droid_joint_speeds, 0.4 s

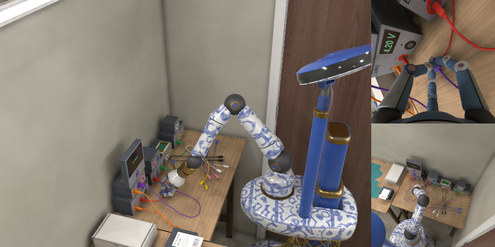R joints 22 38 37 119 56 -23 116, 610 76 873, 63 6 -77, -77 -5 -64, 6, tips 0 -1 144, 14 5 146, -16 6 146. Torso joints 507. Base. Camera 140 1453 2189, 20 -82 -54, -98 -21 -4

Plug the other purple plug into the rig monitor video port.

[-0.03, 0.07, 0.00, -0.03, 0.00, -0.18, 0.13, 1.00, 0.000, 0.000, 0.000, 0.000, 0.000, 0.000, 0.000, 0.000, 0.000, 0.000, 0.000, 0.000, 0.000]
